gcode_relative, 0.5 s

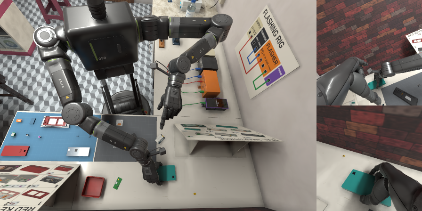R 666 97 13, 15 48 -87, 96 -29 1, 45, tips 15 5 124, 16 86 126, 6 44 67, -10 41 59, -21 39 53. L 450 140 265, 33 -41 -85, -86 24 -45, 72, tips 15 12 123, 16 -105 124, 6 -43 75, -10 -40 66, -21 -39 60. Base. Camera 632 16 825, -38 21 -90, 31 95 9

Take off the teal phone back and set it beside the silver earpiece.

T1 G91 G1 X-0.2 Y-0.3 Z20.7 A0.0 B0.0 C0.0 S30.0
T1 M100 (middle) 0.0 1.1 -3.8
T1 M100 (ring) -0.3 1.0 -2.1
T1 M100 (little) 0.0 1.0 -0.9
T2 G91 G1 X0.0 Y0.0 Z0.0 A0.0 B0.0 C0.0 S71.6
